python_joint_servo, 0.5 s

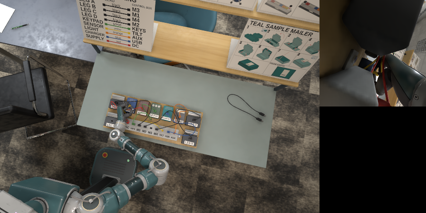R joints 39 43 -90 102 -42 -63 31, 545 -140 923, 77 -56 -32, 59 81 0, 0, tips 15 37 104, 18 57 108, 6 45 65, -10 41 57, -22 41 51. Torso joints 846. Base. Camera 375 -365 2155, 16 4 -99, 23 -97 -1
arm.servo_j([0.680, 0.747, -1.577, 1.778, -0.729, -1.108, 0.542])
arm.gripper.move(0.000)
arm.move_thumb(0.015, 0.037, 0.104)
arm.move_index(0.018, 0.057, 0.108)
arm.move_middle(0.006, 0.045, 0.065)
arm.move_ring(-0.010, 0.041, 0.057)
arm.move_little(-0.022, 0.041, 0.051)
torso.move(0.846)
base.move(0.000, 0.000, 0.000)

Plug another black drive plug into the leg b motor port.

arm.servo_j([0.675, 0.744, -1.582, 1.768, -0.737, -1.109, 0.544])
arm.move_thumb(0.021, 0.058, 0.090)
arm.move_index(0.023, 0.034, 0.091)
arm.move_middle(0.006, 0.045, 0.063)
arm.move_ring(-0.011, 0.042, 0.056)
arm.move_little(-0.021, 0.041, 0.051)
base.move(0.000, 0.000, 0.001)
